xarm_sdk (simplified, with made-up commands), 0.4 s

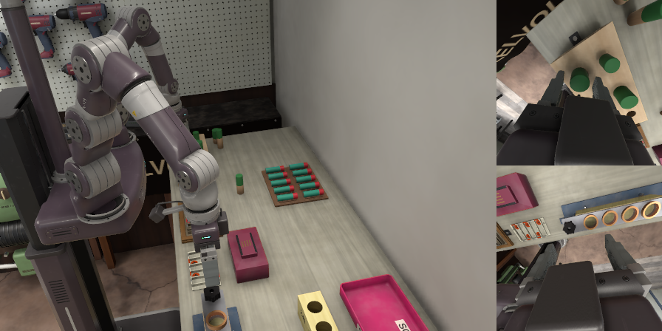R 305 -450 224, 0 0 -100, 0 -100 0, 94. L 266 422 95, 8 10 -99, 74 -67 0, 56. Base. Camera 302 -1106 843, 13 85 -52, 98 -18 -6
right.set_servo_cartesian([304.9, -449.7, 223.9, 180.0, 0.0, 0.0])
right.set_gripper_position(850)
left.set_servo_cartesian([266.0, 422.1, 94.9, -179.8, -7.2, 48.0])
left.set_gripper_position(509)
base.move(0.0, 0.0, 0.0)

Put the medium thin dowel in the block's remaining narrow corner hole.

right.set_servo_cartesian([304.2, -450.2, 223.9, 180.0, 0.0, 0.0])
left.set_servo_cartesian([294.7, 390.5, 146.1, -180.6, -6.5, 44.7])
left.set_gripper_position(418)
base.move(-0.1, 0.0, 0.0)
